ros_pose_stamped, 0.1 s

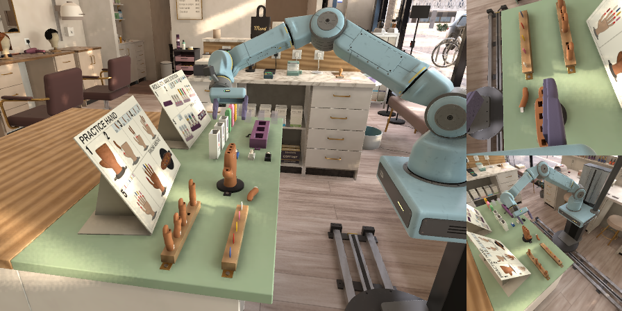R 683 6 255, -4 78 -62, 100 3 -2, 72. Base. Camera 495 876 514, 14 -91 -40, -99 -16 0
pose: {position: {x: 0.6829, y: 0.0060, z: 0.2546}, orientation: {x: -0.630, y: -0.642, z: -0.296, w: 0.321}}
gripper: {position: 0.0720}
base: {forward: 0.0000, left: 0.0000, turn_left: 0.000}

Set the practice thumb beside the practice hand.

pose: {position: {x: 0.6872, y: -0.0063, z: 0.2527}, orientation: {x: -0.628, y: -0.630, z: -0.318, w: 0.327}}
base: {forward: 0.0000, left: 0.0002, turn_left: 0.000}
